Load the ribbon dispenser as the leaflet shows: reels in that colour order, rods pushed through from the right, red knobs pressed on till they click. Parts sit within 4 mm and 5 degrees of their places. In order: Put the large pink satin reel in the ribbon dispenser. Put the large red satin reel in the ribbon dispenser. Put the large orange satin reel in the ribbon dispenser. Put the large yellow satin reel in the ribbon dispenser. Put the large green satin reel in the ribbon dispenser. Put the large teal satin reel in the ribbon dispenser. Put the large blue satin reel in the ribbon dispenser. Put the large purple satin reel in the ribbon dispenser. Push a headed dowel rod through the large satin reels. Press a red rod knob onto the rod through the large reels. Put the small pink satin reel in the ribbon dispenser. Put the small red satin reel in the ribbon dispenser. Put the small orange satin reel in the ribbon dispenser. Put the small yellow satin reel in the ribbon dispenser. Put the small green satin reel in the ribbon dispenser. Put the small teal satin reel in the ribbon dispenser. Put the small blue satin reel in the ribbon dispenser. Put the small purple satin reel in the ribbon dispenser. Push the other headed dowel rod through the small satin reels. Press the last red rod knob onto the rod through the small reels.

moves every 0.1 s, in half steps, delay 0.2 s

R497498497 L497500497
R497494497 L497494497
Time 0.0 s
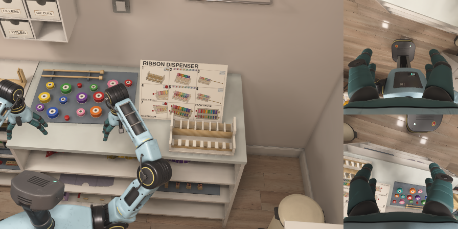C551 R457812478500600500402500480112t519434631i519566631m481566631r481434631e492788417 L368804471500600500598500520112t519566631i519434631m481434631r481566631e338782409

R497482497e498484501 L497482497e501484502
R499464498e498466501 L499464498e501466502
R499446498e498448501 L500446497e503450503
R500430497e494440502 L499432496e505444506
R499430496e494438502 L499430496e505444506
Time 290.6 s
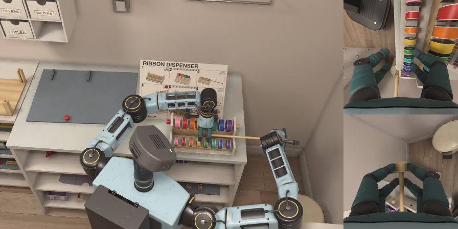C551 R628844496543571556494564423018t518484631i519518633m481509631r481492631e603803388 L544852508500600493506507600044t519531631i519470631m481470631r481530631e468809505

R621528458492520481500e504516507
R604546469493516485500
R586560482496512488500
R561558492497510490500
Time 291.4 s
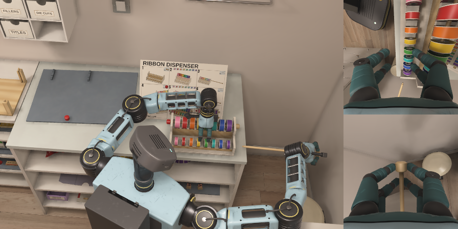C551 R662855486561567542490559420018t518484631i519518633m481510631r481492631e604808390 L544852508500600493506507600044t519531631i519470631m481470631r481530631e468809505

hold
hold
hold
hold
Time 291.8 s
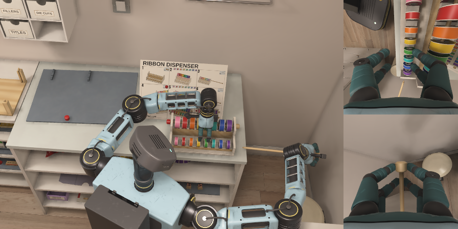C551 R662857487562566542490559420018t518484631i519518633m481510631r481492631e605810391 L544852508500600493506507600044t519531631i519470631m481470631r481530631e468809505

hold
hold
R496496498
hold
R494496499
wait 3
R487500500500502500500
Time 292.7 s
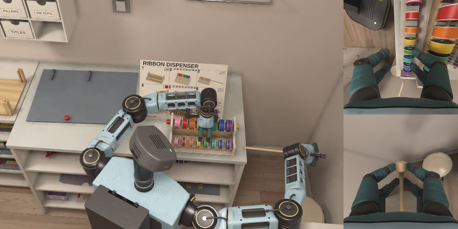C551 R662857487562566542491560420018t518484631i519518633m481510631r481492631e605810391 L544852508500600493506507600044t519531631i519470631m481470631r481530631e468809505

R477502503
R465506508501502502500
R459506510501504502500
R459508510
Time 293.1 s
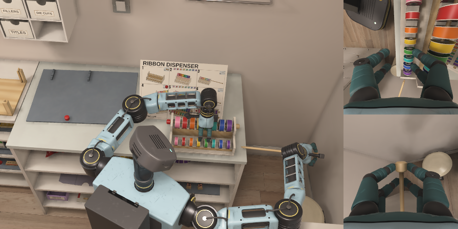C551 R660857487562566542490560420018t518484631i519518633m481510631r481492631e605810391 L544852508500600493506507600044t519531631i519470631m481470631r481530631e468809505

R464506509
R472506507
R478504505
R485502504
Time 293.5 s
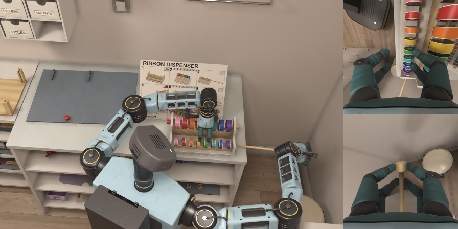C551 R654859489563566541488560421018t518484631i519518633m481510631r481492631e605810392 L544852508500600493506507600044t519531631i519470631m481470631r481530631e468809505

R487502503
R491500502
hold
hold
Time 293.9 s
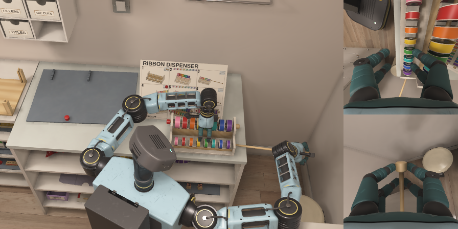C551 R652859490562566541488560421018t518484631i519518633m481510631r481492631e605810392 L544852508500600493506507600044t519531631i519470631m481470631r481530631e468809505

hold
R497498500
R496500501
R493502504
R491504505
R493508511501496502500
R498514517502494506500
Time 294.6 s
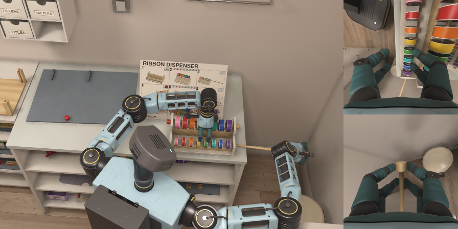C551 R652860490562567541488560421018t518484631i519518633m481510631r481492631e605810393 L544852508500600493506507600044t519531631i519470631m481470631r481530631e468809505

R506526526502488512500
R512538537501484517500
R515544544501480520500
R516548549502478522500
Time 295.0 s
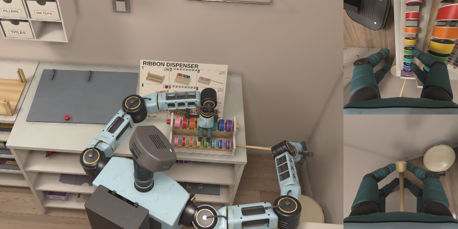C551 R652862493560568543489560421018t518484631i519518633m481509631r481492631e605810395 L544852508500600493506507600044t519531631i519470631m481470631r481530631e468809505

R515548550502478522500
R512548550504478520500
R508544548502480519500
R504538540503482516500
